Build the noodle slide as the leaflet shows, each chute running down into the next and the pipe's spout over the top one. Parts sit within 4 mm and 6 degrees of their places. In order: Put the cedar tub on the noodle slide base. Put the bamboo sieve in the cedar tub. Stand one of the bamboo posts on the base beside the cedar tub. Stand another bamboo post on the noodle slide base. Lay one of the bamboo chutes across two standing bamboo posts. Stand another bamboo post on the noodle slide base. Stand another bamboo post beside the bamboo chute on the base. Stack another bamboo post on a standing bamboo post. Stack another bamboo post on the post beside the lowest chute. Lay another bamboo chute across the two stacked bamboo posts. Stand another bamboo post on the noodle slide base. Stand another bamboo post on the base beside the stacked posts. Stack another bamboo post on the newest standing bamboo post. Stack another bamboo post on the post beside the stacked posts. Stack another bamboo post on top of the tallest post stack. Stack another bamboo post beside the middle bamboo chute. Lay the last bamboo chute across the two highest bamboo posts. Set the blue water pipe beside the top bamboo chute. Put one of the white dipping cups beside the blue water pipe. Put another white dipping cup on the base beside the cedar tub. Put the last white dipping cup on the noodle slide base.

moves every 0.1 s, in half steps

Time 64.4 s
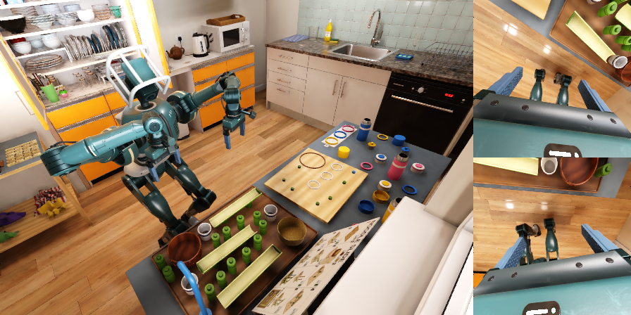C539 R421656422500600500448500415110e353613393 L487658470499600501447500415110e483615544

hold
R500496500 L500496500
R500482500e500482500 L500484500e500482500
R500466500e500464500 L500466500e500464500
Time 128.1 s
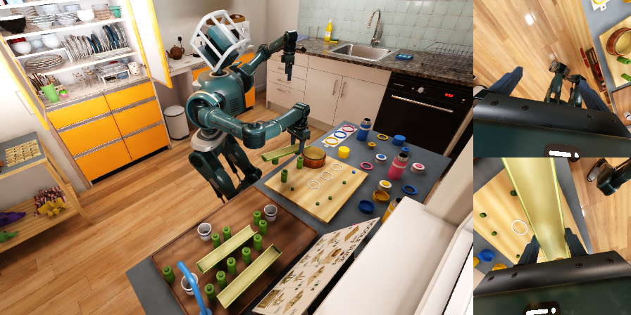C539 R563687487500600501451500587049e508629437 L568636602499600500494500400110e538615662

R538516530500464500500
R530534522500474500500
R520540514500482500500
R510528506
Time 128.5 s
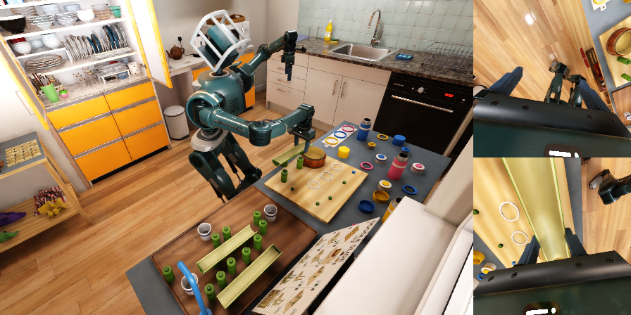C539 R570693493500600500432500573049e513632444 L568636602499600500494500400110e538615662

hold
R500500500500500500500
hold
R500500500
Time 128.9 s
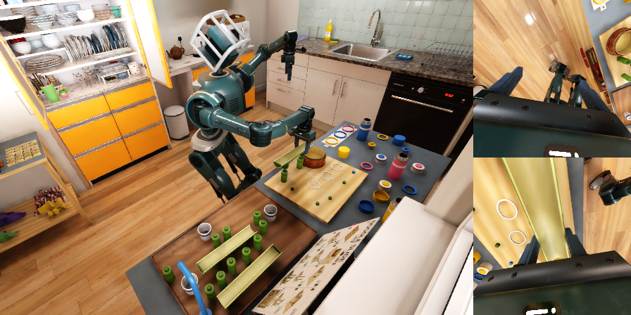C539 R570695494500600500431500572049e514633444 L568636602499600500494500400110e538615662

R498512502498498502500
R496524504
R498526502498498502500
R500520500
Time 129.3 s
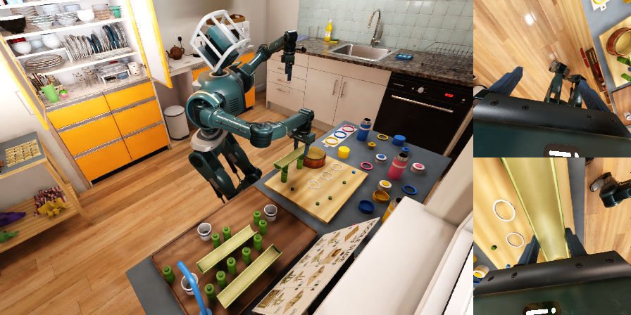C539 R570699494499600499430500571049e514634445 L568636602499600500494500400110e538615662

R500516500
R500516500
R500514500
R500512500
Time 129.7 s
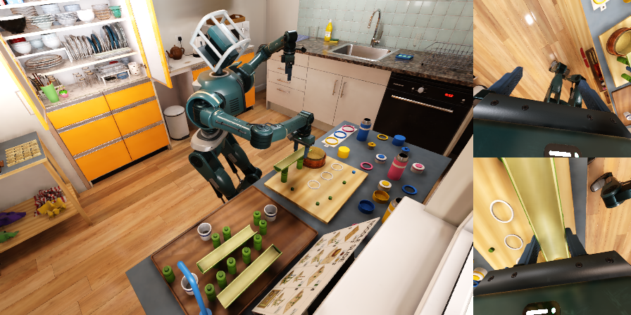C539 R570702494499600499430500571049e514636445 L568636602499600500494500400110e538615662

hold
hold
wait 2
R500502500500500500512
hold
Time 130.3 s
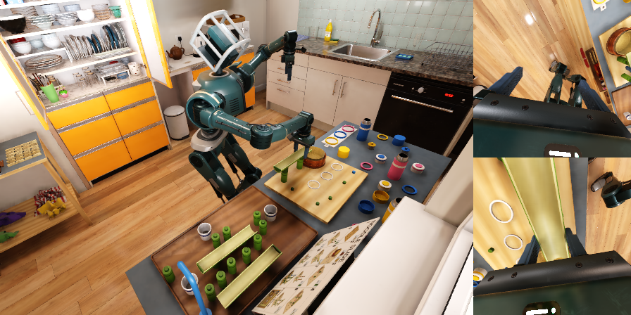C539 R570702494499600499430500571051e514636445 L568636602499600500494500400110e538615662

hold
hold
R498486500
R498464500
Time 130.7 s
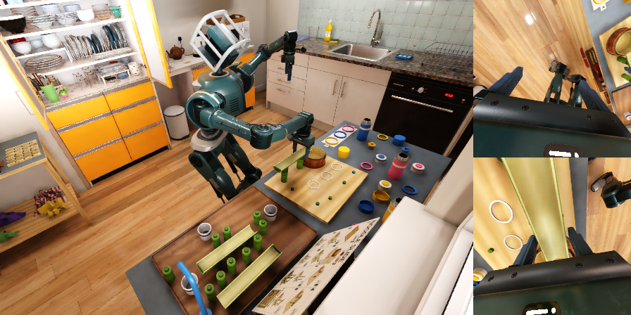C539 R570703494499600499430500571061e514636445 L568636602499600500494500400110e538615662

R498438500
R496418496
R486418486498500502500
R468432470e476460472
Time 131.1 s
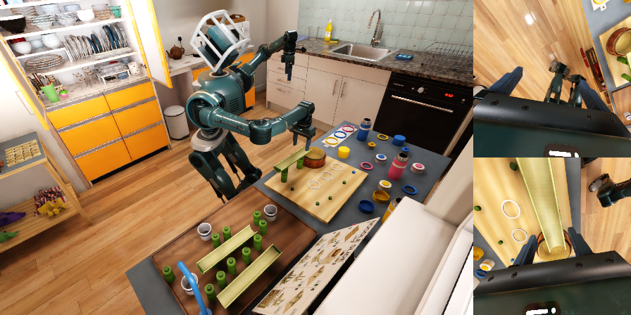C539 R569687493499600499430500571061e513629443 L568636603499600500494500400110e538615662

R449456451498498504500e457466453
R435482437496498504500e441484441
R425502429496498504500
R421510423496498504500
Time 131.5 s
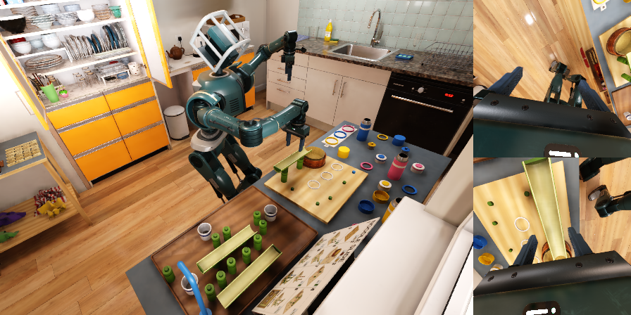C539 R558681483497600497429500571061e502625432 L568636603499600500494500400110e538615662

R419512421496498506500
R419512423496500506500
R419510423496500506500
R419510421496498504500
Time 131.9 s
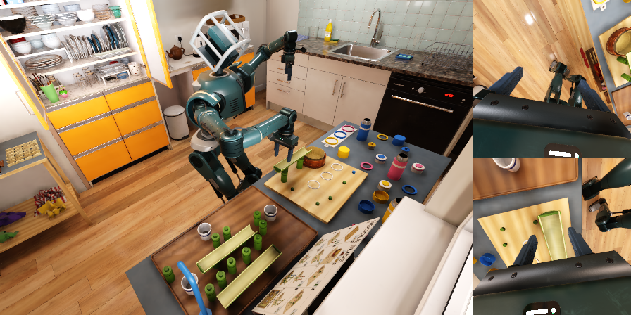C539 R539684464494600494429500570061e483626421 L568636602499600500494500400110e538615662

R419510423496498504500
R419512423494498506500e402498475
R419512423
R419510423496498504500
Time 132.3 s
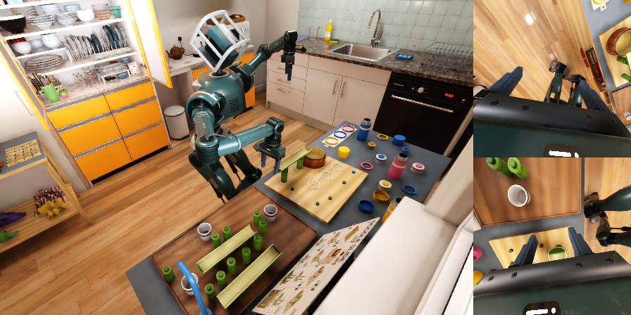C539 R522686448491599491428500569061e462627415 L568636602499600500494500400110e538615662

R419510423496498504500
R421510423494498506500
R419510421
R419510423496500504500
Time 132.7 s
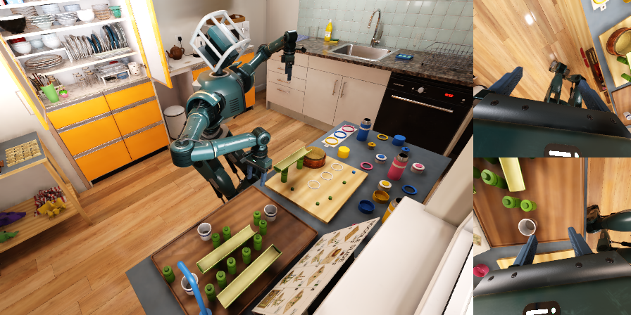C539 R505688432489599487427500568061e440629416 L568636602499600500494500400110e538615662

R419510423496500504487
R421510423494498506500
R421510421494498506500
R419510421496498504500
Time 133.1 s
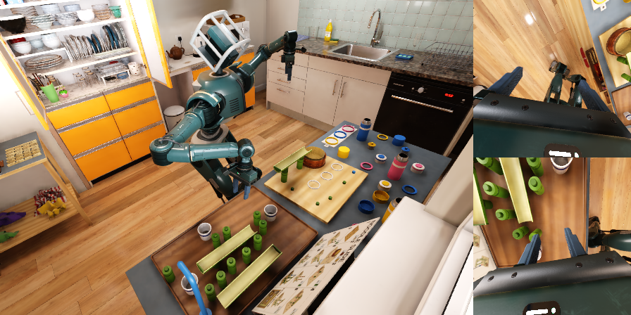C539 R488690415485598484426500567048e421630421 L568636602499600500494500400110e538615662

R419510423496498504500
R419510423494498504500e440506535 Le500498500
R421510423494500504500e450508533
R421510423496500504500e456506531
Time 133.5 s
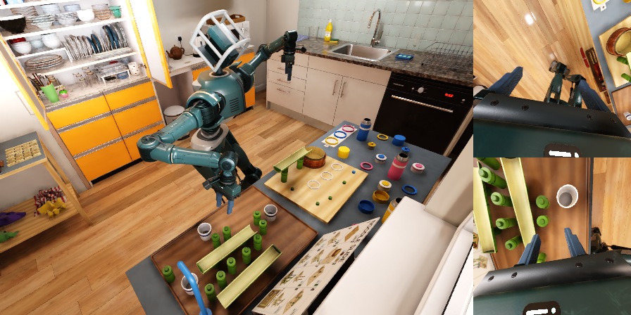C539 R471692399483597481425500566048e408630429 L568636602499600500494500400110e538615662

R419510423496498504500
R421508421494498504500
R421508421494498504500
R419510423494498504500e484500516
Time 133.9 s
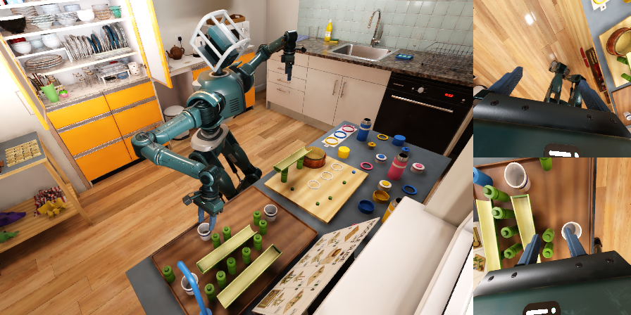C539 R454694382481596478424500565048e401630434 L568636603499600500494500400110e538615662

R419510423e488506512
R419510423496500504500
R421510423494498504500
R421512423494498504500
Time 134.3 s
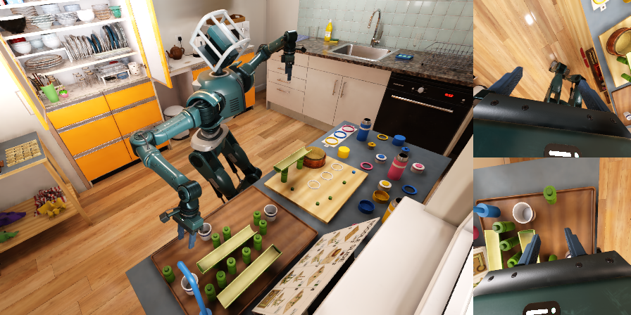C539 R439696368478594475424500565048e400630435 L568636602499600500494500400110e538615662

R425514427494498504500e508504494
R435518433e514508488
R451528447496500502500
R470538468
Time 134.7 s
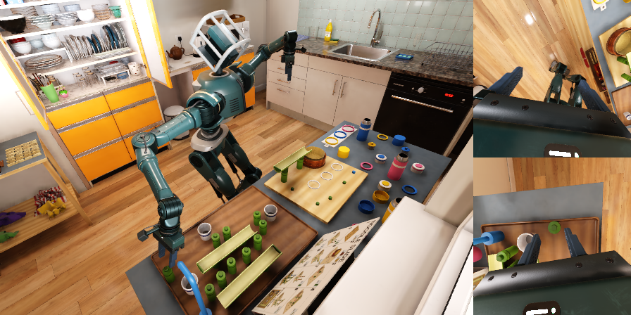C539 R424699353477593472423500564048e402631433 L568636602499600500494500400110e538615662

R486536486
R496520494
hold
hold
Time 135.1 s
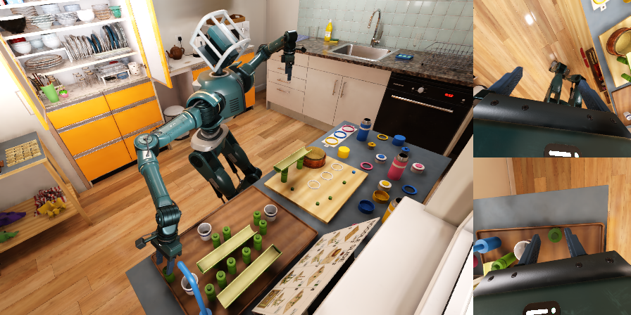C539 R421705350476593471423500564048e404631431 L568636602499600500494500400110e538615662

hold
R498516500
R496534500
R496560500
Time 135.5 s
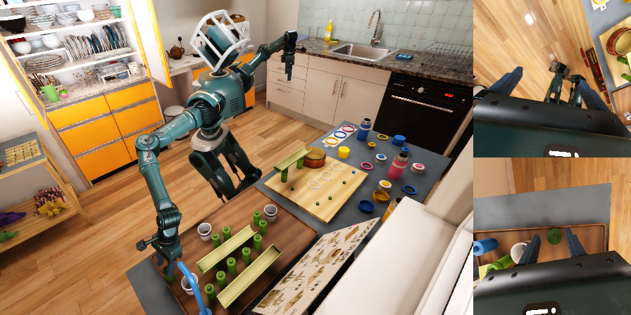C539 R420710350476593471423500564048e405631431 L568636602499600500494500400110e538615662

R500574500
R500556500
R500526500e510506494
Re500506500
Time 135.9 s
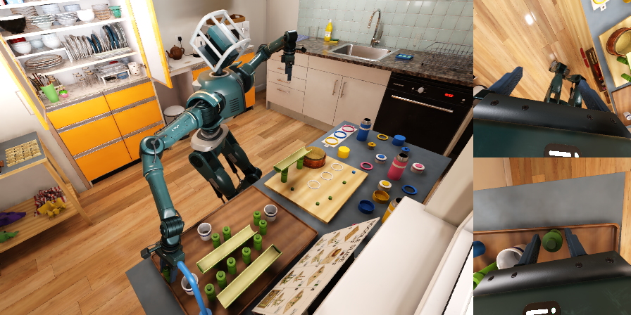C539 R420720350476593471423500564048e409632428 L568636602499600500494500400110e538615662

hold
R500500500
R500500500500500500476
hold
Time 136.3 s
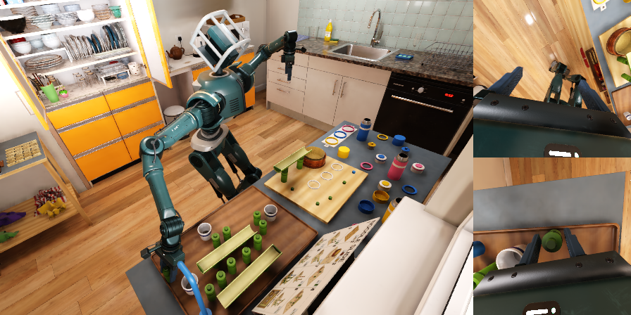C539 R420720350476593471423500564046e409632428 L568636602499600500494500400110e538615662

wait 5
R500500500500500500504
hold
hold
hold
hold
R500478500
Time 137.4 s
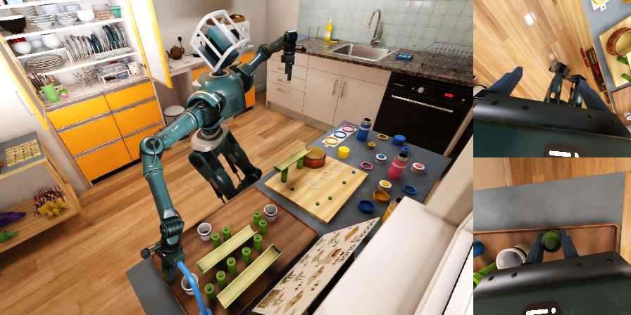C539 R420720350476593471423500564031e409632428 L568636602499600500494500400110e538615662

R502452502
R514434508500498500500
R530432514500494500500e474496520
R554442527500492502500e482498514
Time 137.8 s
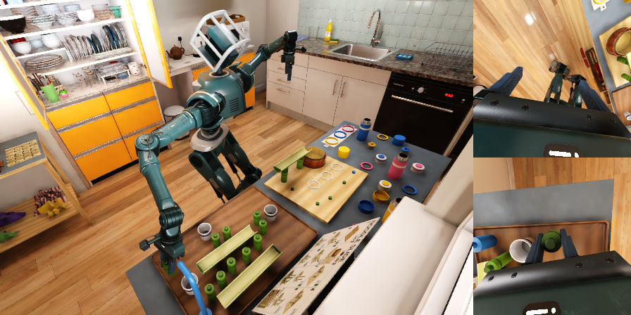C539 R422709351477593471423500563031e404631431 L568636603499600500494500400110e538615662

R576454537500490502500e490498508
R589464543500488500500e496498504
R595472547500486500500
R599482547500486500500
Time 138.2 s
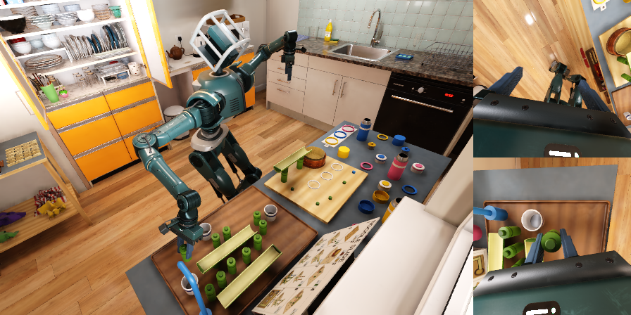C539 R441700360479593468417500556031e403631432 L568636602499600500494500400110e538615662

R599490547500486500500
R599494547502486500500
R599494549502486500500
R599494549500486500500
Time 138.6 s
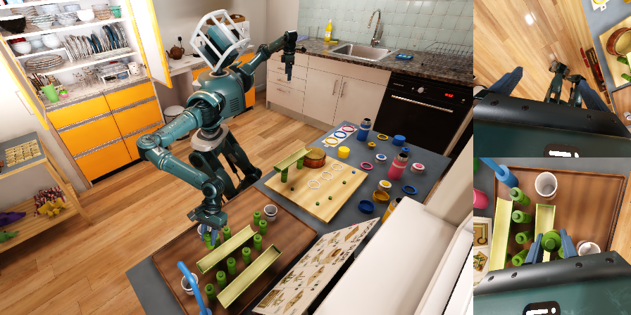C539 R459698369482593467412500548031e409630428 L568636602499600500494500400110e538615662

R601494547500484500500
R599496547500484500500
R599496549500486500500
R599494549500486500500
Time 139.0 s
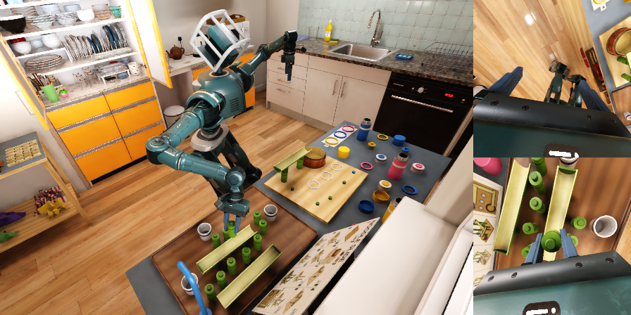C539 R483697381486592465407500537031e420629422 L568636602499600500494500400110e538615662

R601492547502486498500
R599494547502486498500
R599494547500486500500
R601498549500486500500e586496481 Le500502500
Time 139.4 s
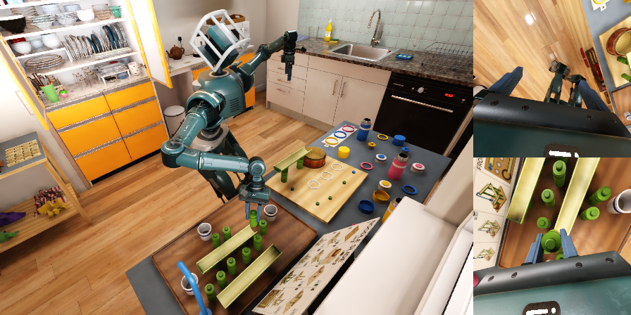C539 R504696391490593464404500528031e436630416 L568636602499600500494500400110e538615662

R601500549500486500500
R601502547500484500500
R597508549500486500500
R599510549500486498500
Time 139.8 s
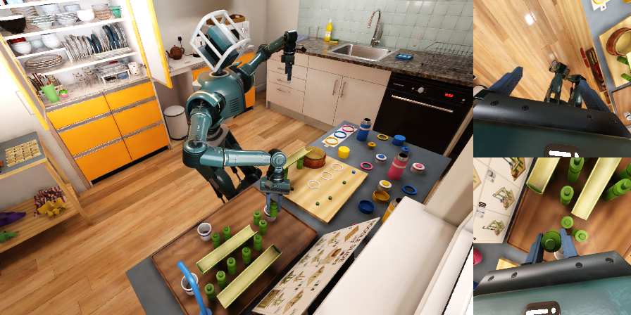C539 R522696400493593463402500518031e455630415 L568636603499600500494500400110e538615662

R599508549500486498500
R599508547500484500500
R599508549500484500500
R601508549500486500500
